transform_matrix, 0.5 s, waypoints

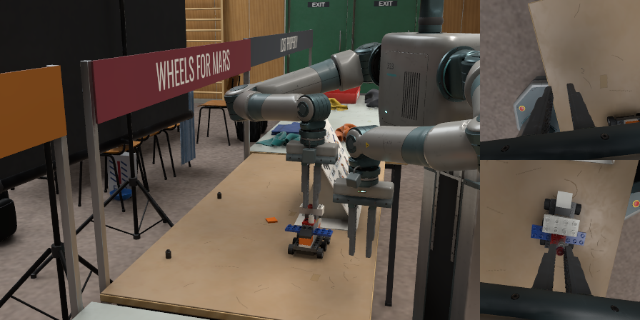R 410 17 145, 0 0 -100, -78 63 0, 15. L 393 240 102, -1 0 -100, 77 -64 0, 26. Base. Camera 1033 1216 623, -32 -91 -26, -94 34 -1
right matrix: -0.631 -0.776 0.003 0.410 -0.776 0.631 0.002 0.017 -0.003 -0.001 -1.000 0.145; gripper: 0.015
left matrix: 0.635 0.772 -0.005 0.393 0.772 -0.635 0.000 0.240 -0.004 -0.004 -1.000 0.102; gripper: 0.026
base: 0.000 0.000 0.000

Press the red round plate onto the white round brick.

right matrix: -0.637 -0.771 -0.001 0.407 -0.771 0.637 0.002 0.018 -0.001 0.002 -1.000 0.135; gripper: 0.000
left matrix: 0.644 0.765 0.002 0.393 0.765 -0.644 0.002 0.240 0.003 0.000 -1.000 0.102
base: 0.000 0.000 0.001
